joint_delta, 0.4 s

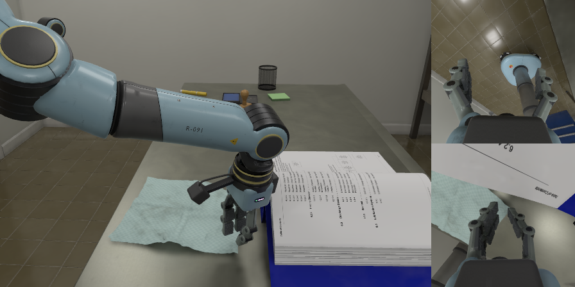R joints 10 49 51 66 -76 -12, 356 -615 42, 9 24 -97, -37 -90 -25, 18. L joints 23 0 79 0 -102 0, 501 241 92, 0 0 -100, 0 -100 0, 104. Torso joints 687. Camera -109 -965 478, 69 60 -40, 65 -76 0

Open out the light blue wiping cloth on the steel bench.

R457535629518475676500
